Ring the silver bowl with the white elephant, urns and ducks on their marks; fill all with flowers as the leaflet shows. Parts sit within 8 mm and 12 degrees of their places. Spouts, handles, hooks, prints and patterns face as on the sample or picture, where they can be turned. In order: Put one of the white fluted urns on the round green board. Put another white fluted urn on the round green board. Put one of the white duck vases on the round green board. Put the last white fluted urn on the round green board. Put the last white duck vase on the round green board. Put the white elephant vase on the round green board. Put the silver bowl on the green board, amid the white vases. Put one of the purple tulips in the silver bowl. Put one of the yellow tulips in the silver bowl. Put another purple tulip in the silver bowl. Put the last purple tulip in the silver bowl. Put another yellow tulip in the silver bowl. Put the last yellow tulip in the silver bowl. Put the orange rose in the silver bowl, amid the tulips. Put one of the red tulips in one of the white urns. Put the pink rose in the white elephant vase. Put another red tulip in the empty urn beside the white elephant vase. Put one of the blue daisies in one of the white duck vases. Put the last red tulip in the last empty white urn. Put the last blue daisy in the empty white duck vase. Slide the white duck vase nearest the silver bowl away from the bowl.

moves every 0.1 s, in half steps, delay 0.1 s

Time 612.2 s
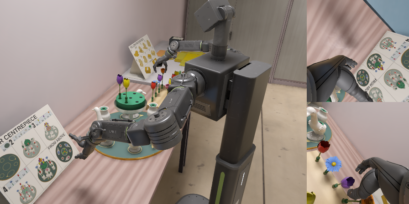C528 R515673690501600500400501507050t513508604i520570605m505571605r491534555l482533550e596616646 L421672476417522551482402512081t513512603i517409604m504408605r489408602l477410584e507609416

R501524496t500506500i500495500m500495500
R500550494499500502500e493518496
R500562494i500495500m500495500
R501554496t500504500i500495500m500495500
R501534498t500504500i500495500m500495500
R501516498t500504500i500495500m500495500
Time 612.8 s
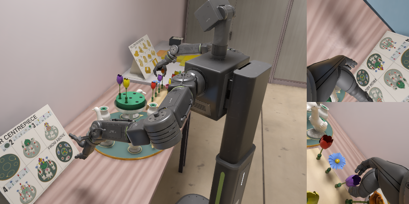C528 R515682689500600500400500507038t513514604i520564605m505565605r491534555l482533550e595619645 L421672476417522551482402512081t513512603i517409604m504408605r489408602l477410584e507609416

Rt500503500i500496500m500495500
Rt500503500i500496500m500495500
Rt500503500i500496500m500495500
Rt500499500i500496500m500501500
Ri500495500m500501500
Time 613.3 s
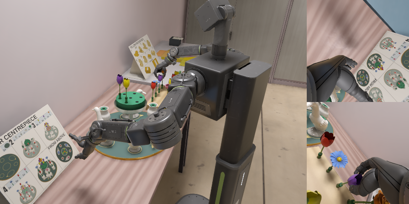C528 R515684689500600500400500507027t513518604i520557605m505558605r491534555l482533550e594620645 L421672475417522551482402512081t513512603i517409604m504408605r489408602l477410584e507609416

Rt500502500i499500500m500499500
R502488499t500508499i500499499m500496499r500500499l501500498
R502468499t500507499i500500499r500500497
R502438499i500498499l501500498
R501406498l500500498
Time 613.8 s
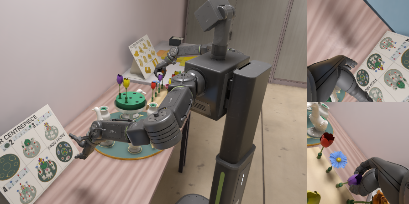C528 R515682689500600500400500507025t513519604i520556605m505557605r491534554l482533549e595620645 L421672476417522551482402512081t513512603i517409604m504408605r489408602l477410584e507609416

R501382498r500501498
R501366496l500501499e513438502 Le499500502
R500362494
R499360490499500498500m500497499r500500499l500501499
R496362480
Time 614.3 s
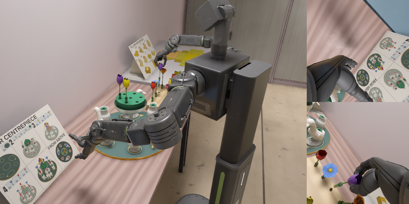C528 R515660689499600500400499507024t513519604i520556605m505557605r492535551l482533547e598609646 L421672476417521551482402512081t513512603i517409604m504408605r489408602l477410584e507609416

R491364469t501505499i500497500r500500499l500500499
R483372451r500500499e502442491
R477384430500500500500t501506499m500497499l500500499e504444491
R470400411r500501499e503446489
R466414398i499497499m500496499
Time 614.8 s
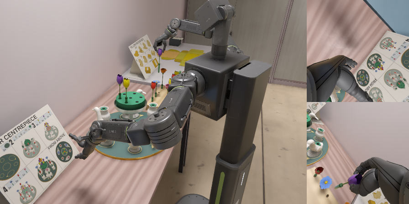C528 R512633681500600500400500507023t513520604i520555605m506556605r492535550l482534546e599598645 L421672476417522551482402512081t513512603i517409604m504408605r489408602l477410584e507609416

R460430387l501501499
R459442381
R455452376
R455460374e476464488
R454466372e469462486
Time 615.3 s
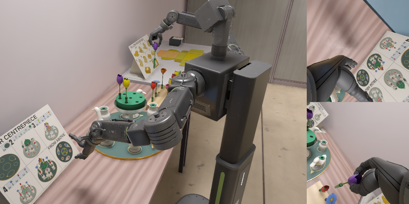C528 R504618659501600501400500507021t513520604i519554605m506555605r492536549l482535544e598589643 L421672475417522551482402512081t513512603i517409604m504408605r489408602l477410584e507610416

R455474369e464460484
R455480369e457462481
R455488367e450464479
R455494367e445464477
R455502367e440466472
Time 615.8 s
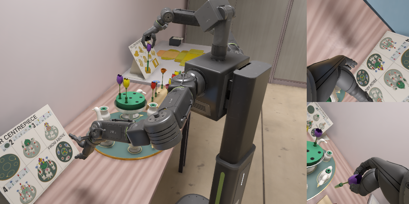C528 R493613632501600501400501508021t513521604i519554605m506555605r492536549l482535544e590581639 L421672475417522551482402512081t513512603i517409604m504408605r489408602l477410584e507609416

R455510369e435468469
R456520371e429472465
R457532375e427478463
R458546379e424486462
R464552392e429492463
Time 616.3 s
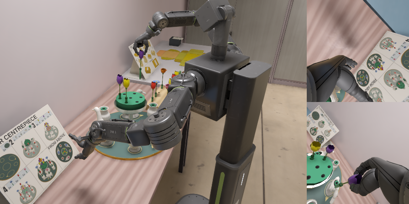C528 R483616606501600501400501508021t513521604i519554605m506554605r492536549l482535544e576574633 L421672475417522551482402512081t513512603i517409604m504408605r489408602l477410584e507609416

R472552412e438498468
R483540441
R492524467
hold
hold
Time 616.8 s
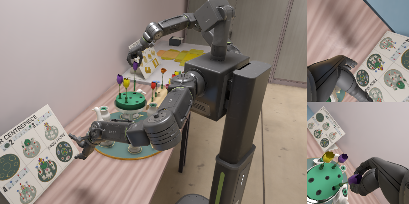C528 R477625589501600501400501507021t513521604i519554605m506554605r492536549l482535544e565574627 L421672475417522551482402512081t513512603i517409604m504408605r489408602l477410584e507609416

hold
hold
hold
Rt499505499m499498500r500500499
hold
hold
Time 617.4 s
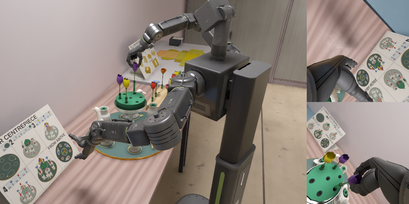C528 R477626588500600501400500507021t513521604i519554605m505555605r492536549l482535544e565574627 L421672475417522551482402512081t513512603i517409604m504408605r489408602l477410584e507609416

hold
hold
R504498501
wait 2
R504500505504500501500
R502504508509500502500
R502506506
R503506503
